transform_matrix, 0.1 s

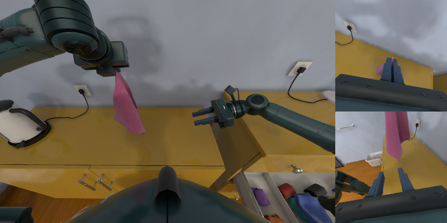R 420 -115 471, 1 94 -35, 100 0 1, 35. L 480 171 650, 77 14 -62, 18 -98 0, 3. Base. Head 0 43. Camera 112 0 798, 73 0 -68, 0 -100 0
right matrix: -0.009 1.000 0.007 0.420 0.346 -0.003 0.938 -0.115 0.938 0.011 -0.346 0.471; gripper: 0.035
left matrix: 0.607 0.183 0.774 0.480 0.115 -0.983 0.142 0.171 0.787 0.003 -0.617 0.650; gripper: 0.003
base: 0.000 0.000 0.000
head: -0.001 0.752

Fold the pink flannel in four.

left matrix: 0.606 0.184 0.774 0.480 0.118 -0.983 0.142 0.171 0.787 0.005 -0.617 0.650; gripper: 0.001
head: 0.000 0.752
